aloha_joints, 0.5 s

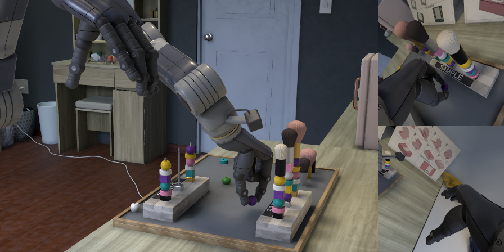R joints 0 28 12 119 2 -111 -12, 460 -246 1097, 0 0 -100, 100 0 0, 96, tips 15 -12 123, 21 106 124, 4 106 125, -13 107 122, -28 104 102. L joints -11 47 -50 43 -1 -88 107, 571 64 853, 0 0 -100, -51 -86 0, 7, tips 15 -30 124, 16 -60 126, 7 -44 69, -10 -41 61, -21 -40 56. Torso joints 699. Base. Camera 822 -856 1198, -37 90 -22, 92 38 1
[-0.189, 0.812, -0.879, 0.744, -0.022, -1.544, 1.861, 0.07, 0.015, -0.030, 0.124, 0.016, -0.060, 0.126, 0.007, -0.044, 0.069, -0.010, -0.041, 0.061, -0.021, -0.040, 0.056, -0.002, 0.491, 0.217, 2.084, 0.033, -1.931, -0.202, 1.00, 0.015, -0.012, 0.123, 0.021, 0.106, 0.124, 0.004, 0.106, 0.125, -0.013, 0.107, 0.122, -0.028, 0.104, 0.102, 0.699, 0.000, 0.000, 0.000]

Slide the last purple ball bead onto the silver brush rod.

[0.100, 0.675, -1.058, 1.247, -0.068, -1.587, 1.522, 0.00, 0.016, -0.035, 0.123, 0.016, -0.054, 0.124, 0.007, -0.044, 0.067, -0.010, -0.042, 0.059, -0.021, -0.040, 0.054, -0.002, 0.492, 0.216, 2.083, 0.032, -1.932, -0.202, 1.00, 0.015, -0.012, 0.123, 0.021, 0.106, 0.124, 0.004, 0.106, 0.125, -0.013, 0.107, 0.122, -0.028, 0.104, 0.102, 0.698, 0.000, 0.000, 0.000]
